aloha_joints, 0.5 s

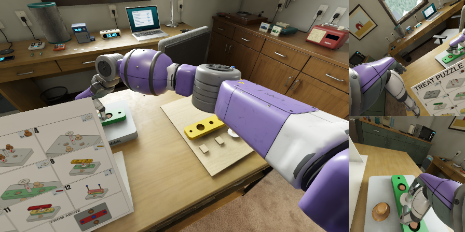R joints 107 14 -79 60 92 -54 -5, 628 59 59, -18 17 -97, 66 75 1, 23, tips 16 20 107, 17 73 107, 6 44 67, -10 42 60. L joints 143 82 -70 105 89 -95 23, 453 398 347, 0 0 -100, -100 0 0, 96, tips 15 12 123, 21 -106 124, 4 -106 125, -13 -107 122. Torso joints 358. Base. Head -27 45. Camera 179 -37 439, 62 -32 -71, -46 -89 0
[2.490, 1.423, -1.218, 1.829, 1.553, -1.659, 0.399, 1.00, 0.015, 0.012, 0.123, 0.021, -0.106, 0.124, 0.004, -0.106, 0.125, -0.013, -0.107, 0.122, 1.875, 0.251, -1.372, 1.049, 1.602, -0.939, -0.093, 0.24, 0.016, 0.020, 0.107, 0.017, 0.073, 0.107, 0.006, 0.044, 0.067, -0.010, 0.042, 0.060, 0.358, 0.000, 0.000, 0.000, -0.477, 0.793]

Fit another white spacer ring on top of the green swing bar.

[2.490, 1.423, -1.218, 1.828, 1.553, -1.659, 0.398, 1.00, 0.015, 0.012, 0.123, 0.021, -0.106, 0.124, 0.004, -0.106, 0.125, -0.013, -0.107, 0.122, 1.871, 0.250, -1.372, 1.048, 1.599, -0.936, -0.094, 0.20, 0.017, 0.023, 0.106, 0.017, 0.070, 0.107, 0.006, 0.044, 0.068, -0.010, 0.042, 0.060, 0.358, 0.000, 0.000, 0.000, -0.478, 0.793]
